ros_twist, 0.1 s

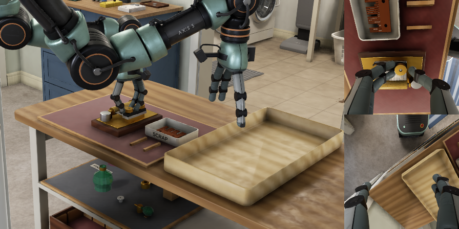R 564 -184 257, 0 1 -100, 0 100 1, 126, tips 0 -75 146, 12 74 147, -12 74 147. L 445 299 80, 0 0 -100, -88 -48 0, 28, tips 0 23 145, 12 -22 147, -12 -22 146. Base. Camera 124 -1253 693, 26 89 -37, 96 -27 4

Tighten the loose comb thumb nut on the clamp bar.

right_twist: {linear: {x: 0.000, y: 0.000, z: 0.000}, angular: {x: 0.00, y: 0.00, z: 0.00}}
right_gripper: {position: 0.126}
right_thumb: {thumb_x: 0.000, thumb_y: 0.000, thumb_z: 0.000}
right_index: {index_x: 0.000, index_y: 0.000, index_z: 0.000}
right_middle: {middle_x: 0.000, middle_y: 0.000, middle_z: 0.000}
left_twist: {linear: {x: 0.010, y: -0.005, z: 0.000}, angular: {x: 0.06, y: -0.02, z: 2.13}}
left_gripper: {position: 0.027}
left_thumb: {thumb_x: 0.000, thumb_y: 0.000, thumb_z: 0.000}
left_index: {index_x: 0.000, index_y: 0.000, index_z: 0.000}
left_middle: {middle_x: 0.000, middle_y: 0.000, middle_z: 0.000}
cmd_vel: {linear: {x: 0.000, y: 0.000}, angular: {z: 0.00}}
